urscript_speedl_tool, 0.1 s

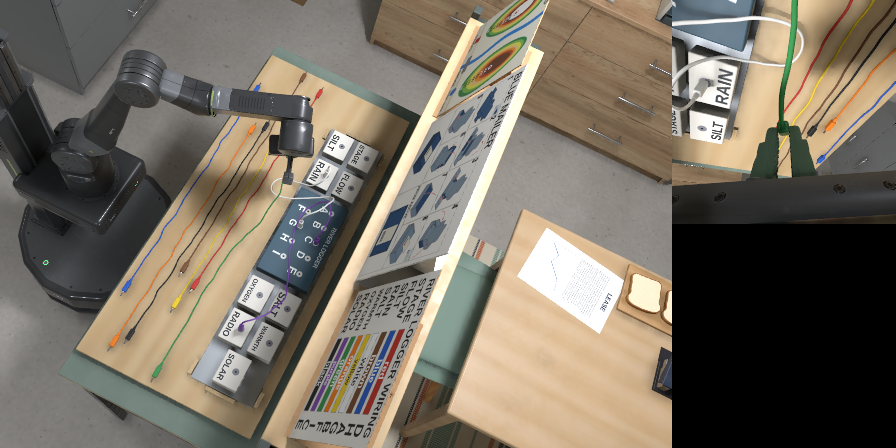R 109 1503 873, 0 92 39, -100 0 -1, 11. Base. Camera 1667, 14 90 40, 99 -16 0

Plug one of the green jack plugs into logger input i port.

speedl(in_tool([0.080, 0.016, -0.099, -0.17, 0.73, -0.58]), a=5)
rq_move(255)
set_base([0.000, 0.000, 0.00])
